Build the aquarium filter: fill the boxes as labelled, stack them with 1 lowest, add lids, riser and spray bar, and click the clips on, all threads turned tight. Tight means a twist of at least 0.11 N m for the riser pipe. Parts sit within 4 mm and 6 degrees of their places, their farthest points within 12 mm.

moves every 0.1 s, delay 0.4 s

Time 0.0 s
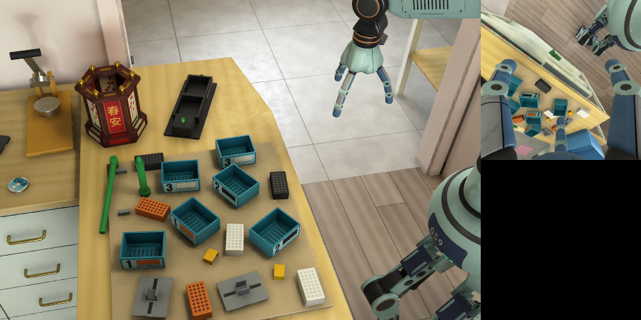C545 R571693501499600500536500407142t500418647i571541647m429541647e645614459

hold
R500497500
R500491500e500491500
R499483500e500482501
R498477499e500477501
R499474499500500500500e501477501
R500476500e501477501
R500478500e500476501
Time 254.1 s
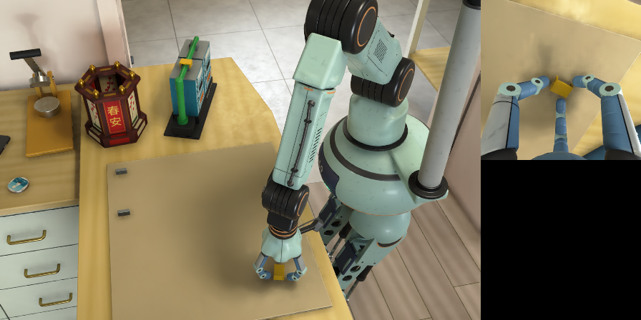C545 R526755418501600500491500400043t500470647i526515646m474515647e546617456

Ri490494500m510494500
Rt500506500i496498500m505497500
Rt500502499m502499499
Rt500506497i493496496m508496496
Rt500511495i486492493m514492493
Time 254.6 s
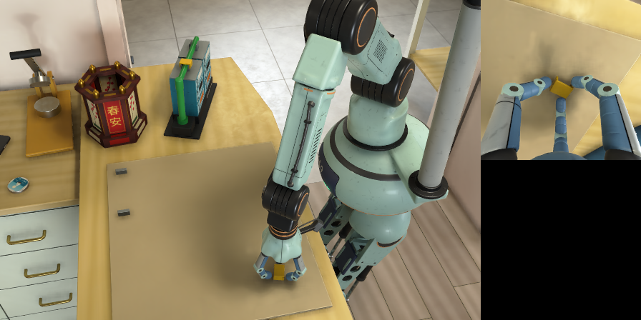C545 R526755418501600500491500400033t500476647i522513647m478513647e546617456

Rt500513494i483490491m517491491
hold
Rt500510495i484493492
hold
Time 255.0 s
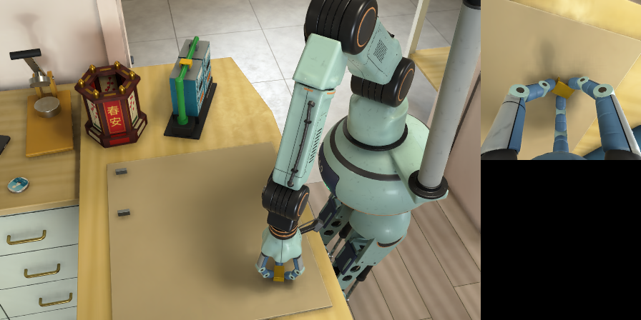C545 R526755418501600500491500400024t500482647i519511647m482510647e546617456

Ri483493492
hold
R500499500
R500494501
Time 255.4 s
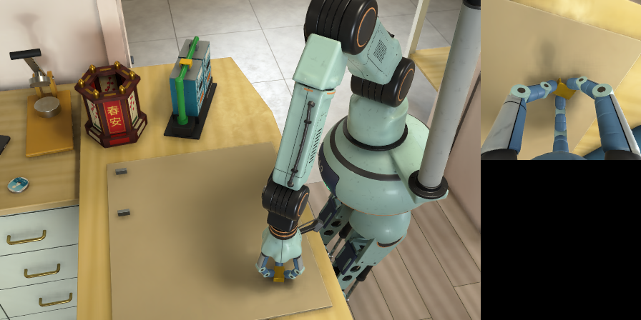C545 R526755418501600500491500400020t500485645i518509646m483509646e546617456

R499488504t500509496i483494492m517493492
R495479513500503501500
R492472525500507500500
R488469537500511500500m518494491
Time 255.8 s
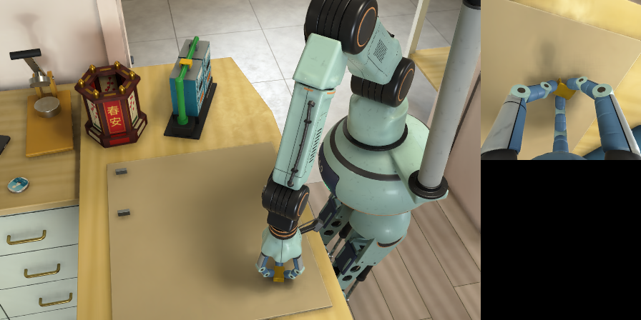C545 R526755418501600500491500400020t500485645i517509646m483509646e546617456

R484469546501513500500
R483470552501514500500
R482472554500515500500
R482472555501515500500t500508496i482494491
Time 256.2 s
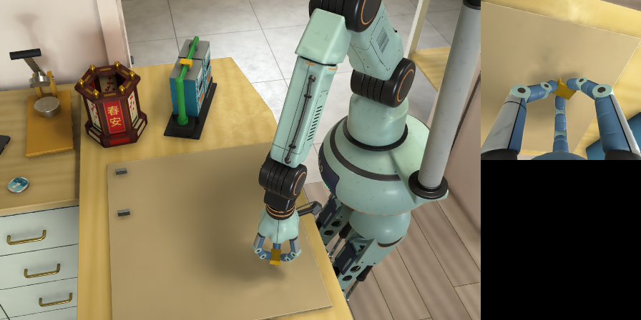C545 R523745426500600499484499401020t500485645i517509646m483509646e548610464

R482471555501515500500
R482472555501515500500
R481473556501515500500
R481474558501516499500
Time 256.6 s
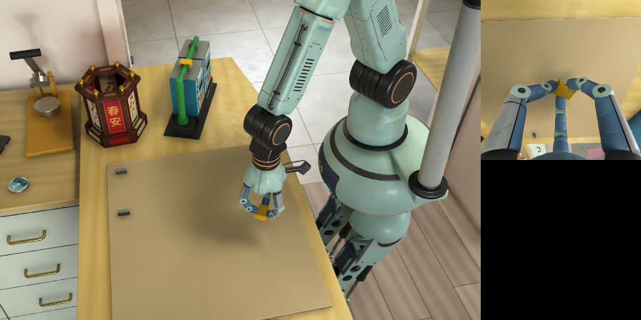C545 R515732449500600499463499407020t500485645i517509646m483509646e553600482

R480476558502516500500m519495490
R480478559502516500500
R480479559501517500500
R479481560501517500500t500507496i482495491m518495491
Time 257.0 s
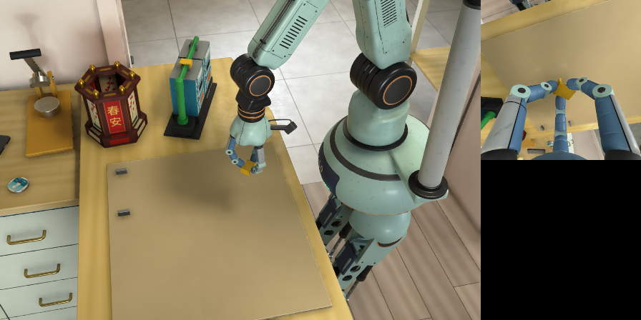C545 R508720473500600498443499418020t500485645i517510646m483509646e561594497

R479484560501516500500
R479487560501516500500
R479489562502517500500
R480492561502517500500t500506498
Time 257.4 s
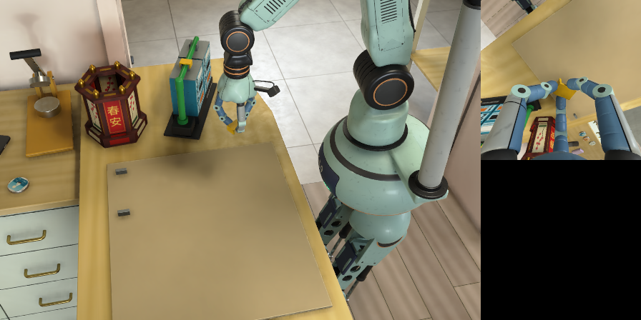C545 R499710499500600499424499435020t500486645i517510646m483510646e566593504

R479494563501517500500
R478496563501517500500
R478498563501517500500i481495491
R479500562501517500500t500506497
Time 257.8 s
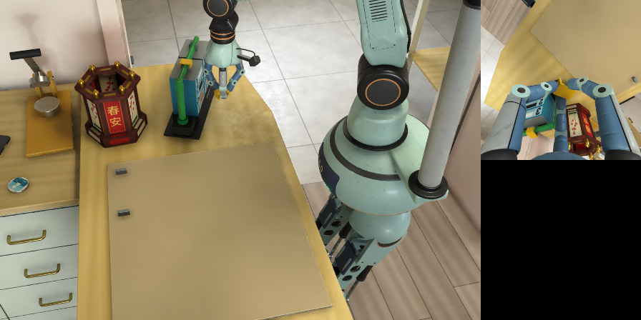C545 R491704525500600499411500455020t500486645i518510646m483510646e562594509

R480501561501517500500
R482501554502515500500
R484501545502513500500
R486502540501511500500t500505498
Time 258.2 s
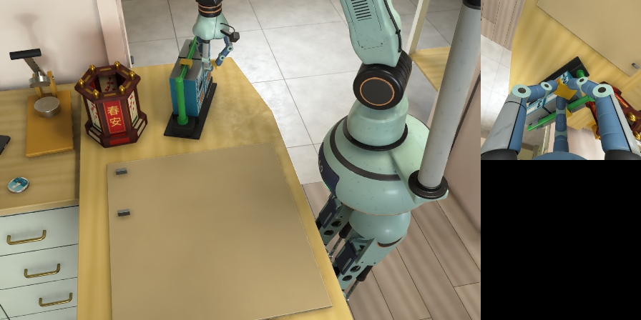C545 R482702552500600499402500479020t500486645i517510646m483510646e552598518

R488503537501510500500i481495491
R488503537501510501500m519495491
R489504534500509501500
R492506525500507500500
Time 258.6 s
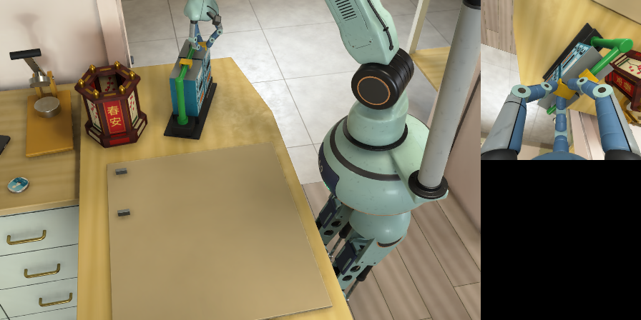C545 R475702574500600499400500501020t500486645i517510646m483510646e542605530

R495508513501504500500
R498507505
R500504501t500505498
R500502500
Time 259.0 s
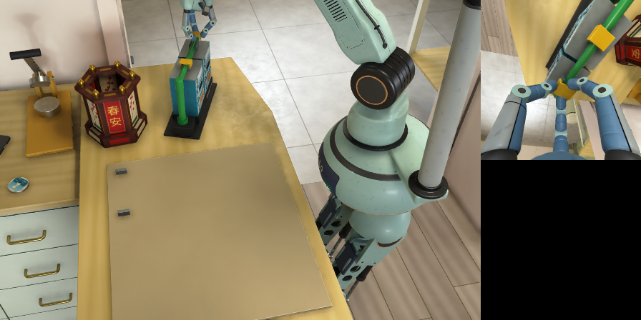C545 R470704590500600499401500515020t500485645i517510646m483510646e536613540

hold
R500501500
Rt500504498
R500500500
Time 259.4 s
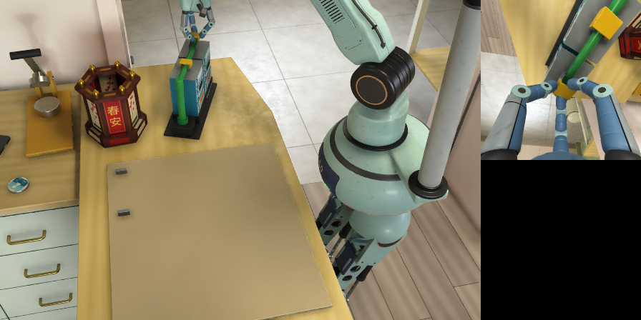C545 R469706592500600500402500517020t500485646i517510646m483510646e534616542

hold
Ri480496490
hold
R500501500
R499505498503501501500
R497509497505501502500
R498509498
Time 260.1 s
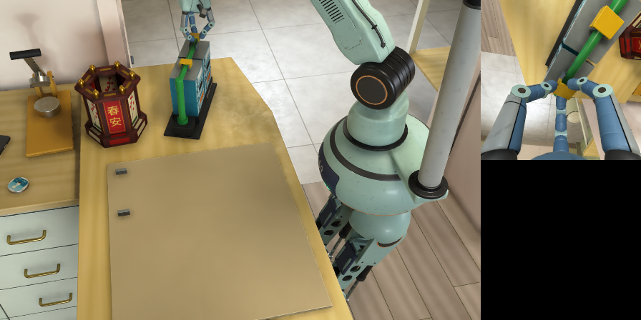C545 R469707592500600500402500517020t500485646i517510646m483510646e534616542

R499509499501500500500
R500506500
Rm520496491
Rt500504498i481496491
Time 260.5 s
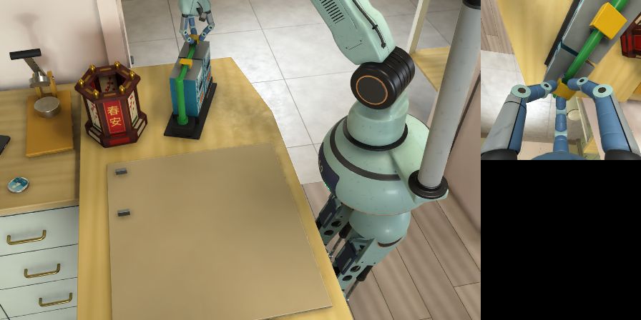C545 R468709592499600504402498518020t500485646i517510646m483510646e534615541

Rm520496490
R500500500
hold
hold
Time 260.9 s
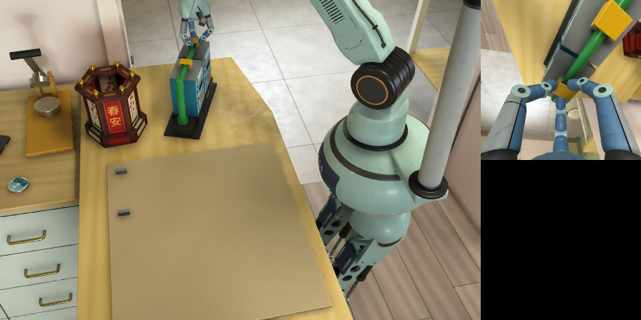C545 R468711591498600505402498518020t500485646i517510645m483510646e533615541

hold
Rt500503499i485495493m517496492
Rt500501499i493499497m508499497
Rt500499500i501500500m499500500
Rt500497500i502502500m498501500
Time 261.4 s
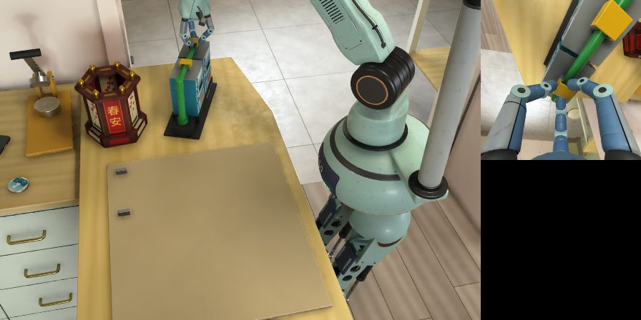C545 R468711591499600505402498518020t500485645i517510645m483510646e533615541

Rt500495500i504503500m496502500
Rt500491501i507504501m495504500
Rt500492501i508505501m495504500
Ri508504502m498502501
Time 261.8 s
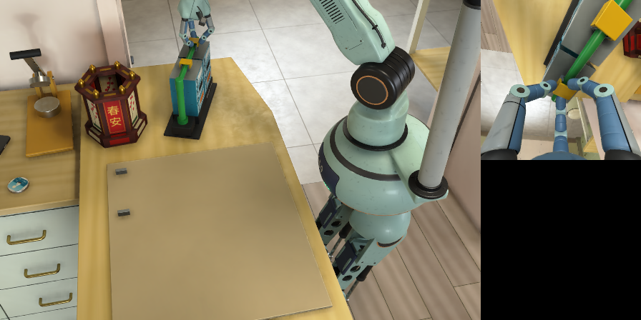C545 R468711591499600505402498518023t500484646i518510645m481510646e533615541

Ri507504502
Rt500499500m501500500
Rt500499500i500499500
Ri495497500
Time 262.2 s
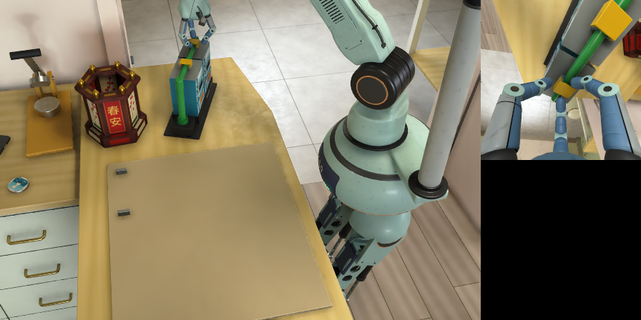C545 R468711591499600505402498518038t500475647i524514646m476514646e533615541

hold
hold
R500497500i497498499
R500494501t500505500i494496499m504497500
R499492501499500500500
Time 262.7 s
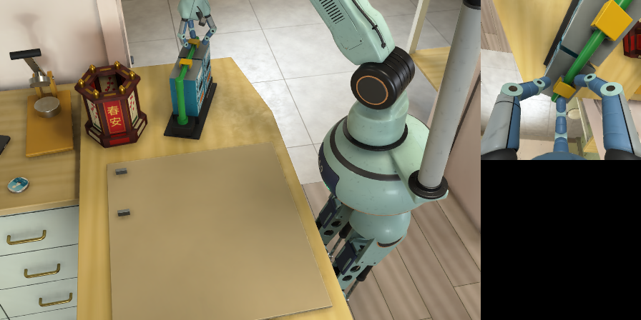C545 R468711591499600505402498518041t500473647i528516647m477514647e533615541

R498493500t500505500i496497500m504497500
R496496500497500499500t500505500i496498500m504497500
R495499501496500499500t500505500i496498500m504497500
Rt500505500i496498500m505498500
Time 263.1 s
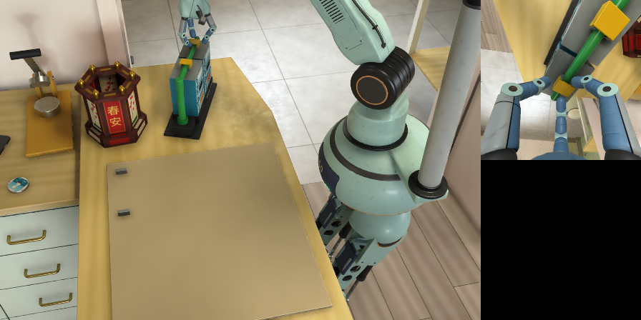C545 R468709591499600505402498518036t500474647i523513647m477513647e534615541

Rt500505500i496497500m505498500
Rt500505500i496497500m505498500
Rt500505500i496497500m505497500
Rt500505500i496498500m505497500
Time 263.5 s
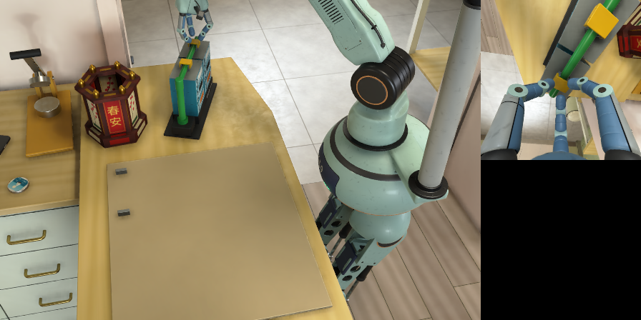C545 R467707592499600501402499518023t500481647i517510646m482510647e532617542

Ri495498500
Rt500503499i496498498m504497498
Rt500507497i491495495m509495495
Rt500500501i499499500m500499500
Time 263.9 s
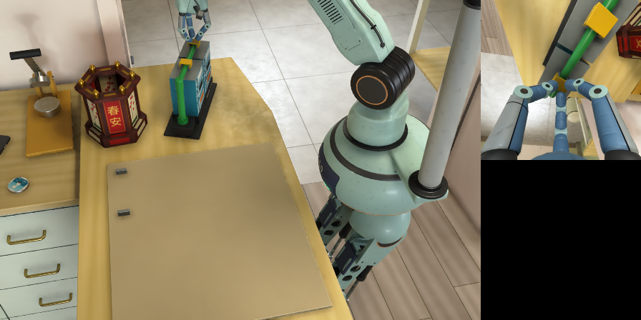C545 R467707592500600500402500518012t500487647i513507647m488507647e532617543

Rt500499501m499501501
R499503500
R499506500
R500508500
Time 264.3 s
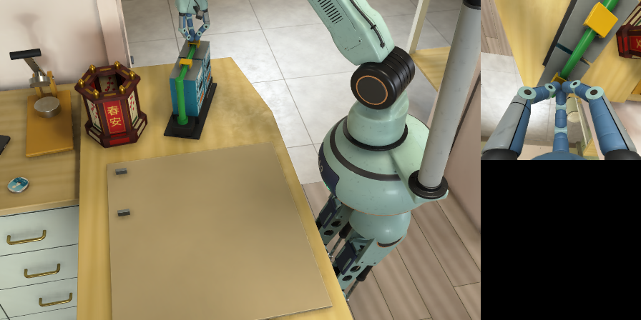C545 R467707592500600500402500518001t500492646i508505645m493504645e532617543

R500509500t500499500
R500512500
R500516500
R500518500499500499500i500500501m499500501
